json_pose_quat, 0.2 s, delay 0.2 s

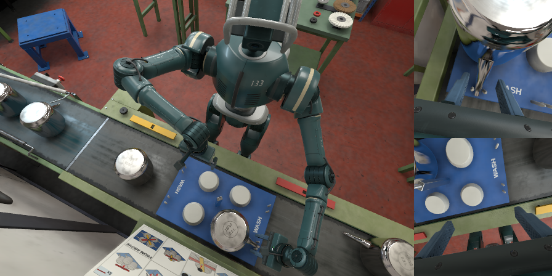R 417 -28 243, 0 0 -100, 0 -100 0, 110. L 574 300 74, 2 -51 -86, -100 -4 0, 49. Base. Camera 640 110 965, -40 -18 -90, -44 90 1
{"right": {"position": [0.417, -0.028, 0.243], "rotation": [0.000, -1.000, 0.000, 0.000], "gripper": 0.110}, "left": {"position": [0.574, 0.300, 0.074], "rotation": [0.183, 0.694, -0.670, 0.189], "gripper": 0.049}, "base": [0.000, 0.000, 0.000]}

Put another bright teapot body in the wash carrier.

{"left": {"position": [0.537, 0.377, 0.087], "rotation": [0.121, 0.854, -0.457, 0.217], "gripper": 0.050}}
